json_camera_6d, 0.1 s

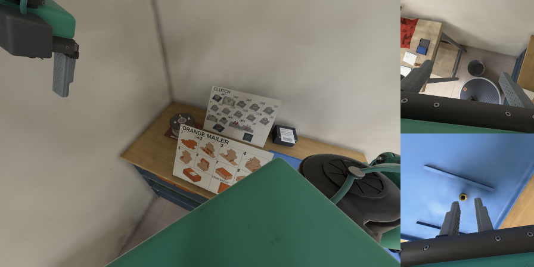R 749 253 670, 1 66 75, -9 -75 66, 24. L -252 -53 174, -56 69 47, 25 -40 88, 110. Base. Head -30 49. Camera 715, 0 -66 -75
{"right": {"position": [0.749, 0.253, 0.670], "rotation": [-0.996, 0.074, -0.057, -0.093, -0.746, 0.660], "gripper": 0.024}, "left": {"position": [-0.252, -0.053, 0.174], "rotation": [-0.793, -0.607, -0.052, 0.250, -0.402, 0.881], "gripper": 0.110}, "base": [0.000, 0.000, 0.000], "head": [-0.520, 0.851]}

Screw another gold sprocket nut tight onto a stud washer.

{"right": {"position": [0.748, 0.257, 0.672], "rotation": [-0.996, 0.074, -0.057, -0.093, -0.745, 0.660], "gripper": 0.024}, "left": {"position": [-0.251, -0.053, 0.175], "rotation": [-0.793, -0.607, -0.052, 0.250, -0.401, 0.881], "gripper": 0.110}, "base": [0.000, 0.000, 0.000], "head": [-0.518, 0.851]}
